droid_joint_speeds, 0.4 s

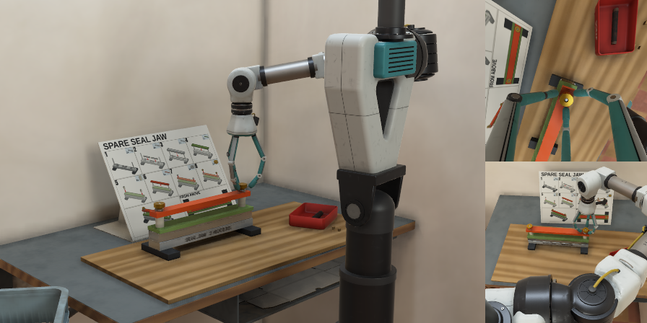R joints 84 50 -95 85 -94 79 53, 557 -256 151, 0 0 -100, -95 32 0, 37, tips 0 -25 199, 21 12 199, -22 12 199. Torso joints 477. Base. Camera -739 1330 674, 62 -76 -22, -77 -63 0

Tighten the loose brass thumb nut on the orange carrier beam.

[0.12, 0.00, -0.12, 0.02, 0.07, -0.03, -2.05, 0.79, 0.000, 0.000, 0.000, 0.000, 0.000, 0.000, 0.000, 0.000, 0.000, -0.021, 0.000, 0.000, 0.000]
